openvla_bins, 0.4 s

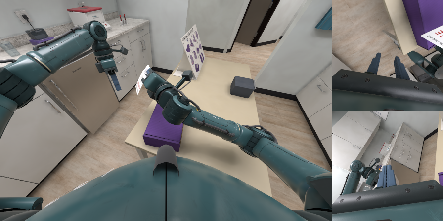R -57 -142 420, -41 -68 61, 62 29 73, 0. L -226 -113 524, 13 80 58, 48 46 -75, 36. Base. Head 0 49. Camera 1296, 0 -66 -75

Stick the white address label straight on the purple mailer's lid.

78 155 140 132 124 111 0 128 128 128 128 128 128 83 128 128 128 128 128
